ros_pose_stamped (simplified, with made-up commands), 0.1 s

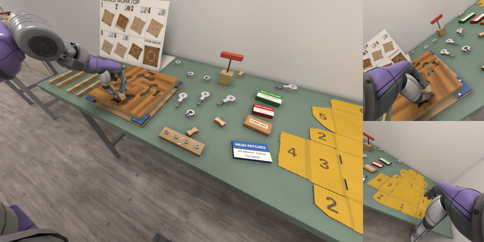R 277 -417 283, 0 0 -100, 99 -17 0, 96, tips 15 -12 123, 21 106 124, 4 106 125, -13 107 122. L 414 402 88, 0 -2 -100, -100 5 0, 9, tips 15 -33 124, 24 -56 126, 6 -57 126, -10 -43 56. Base. Head 28 49. Camera 177 37 379, 58 31 -76, 47 -88 0
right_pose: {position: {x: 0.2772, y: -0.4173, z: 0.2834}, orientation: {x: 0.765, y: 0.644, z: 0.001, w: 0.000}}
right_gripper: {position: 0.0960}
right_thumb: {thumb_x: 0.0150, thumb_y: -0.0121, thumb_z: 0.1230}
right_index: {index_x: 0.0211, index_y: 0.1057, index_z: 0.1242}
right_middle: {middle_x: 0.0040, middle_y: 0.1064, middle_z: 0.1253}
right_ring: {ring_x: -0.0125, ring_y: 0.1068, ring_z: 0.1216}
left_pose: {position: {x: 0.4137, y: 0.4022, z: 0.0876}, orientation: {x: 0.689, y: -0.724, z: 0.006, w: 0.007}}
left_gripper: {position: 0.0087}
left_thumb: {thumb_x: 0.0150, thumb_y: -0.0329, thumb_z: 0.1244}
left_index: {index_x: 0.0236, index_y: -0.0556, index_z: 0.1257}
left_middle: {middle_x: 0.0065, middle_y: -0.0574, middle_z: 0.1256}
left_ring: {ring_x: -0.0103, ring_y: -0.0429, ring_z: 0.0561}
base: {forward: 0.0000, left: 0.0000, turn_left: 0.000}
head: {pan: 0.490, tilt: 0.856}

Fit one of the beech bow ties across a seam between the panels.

right_pose: {position: {x: 0.2773, y: -0.4172, z: 0.2835}, orientation: {x: 0.765, y: 0.644, z: 0.000, w: 0.000}}
right_thumb: {thumb_x: 0.0149, thumb_y: -0.0120, thumb_z: 0.1231}
right_index: {index_x: 0.0211, index_y: 0.1056, index_z: 0.1243}
right_middle: {middle_x: 0.0039, middle_y: 0.1063, middle_z: 0.1253}
right_ring: {ring_x: -0.0126, ring_y: 0.1067, ring_z: 0.1216}
left_pose: {position: {x: 0.4151, y: 0.4336, z: 0.0806}, orientation: {x: 0.726, y: -0.688, z: 0.005, w: 0.006}}
left_gripper: {position: 0.0000}
left_thumb: {thumb_x: 0.0168, thumb_y: -0.0456, thumb_z: 0.1205}
left_index: {index_x: 0.0227, index_y: -0.0489, index_z: 0.1238}
left_middle: {middle_x: 0.0060, middle_y: -0.0519, middle_z: 0.1232}
left_ring: {ring_x: -0.0103, ring_y: -0.0430, ring_z: 0.0561}
base: {forward: 0.0000, left: 0.0002, turn_left: 0.000}
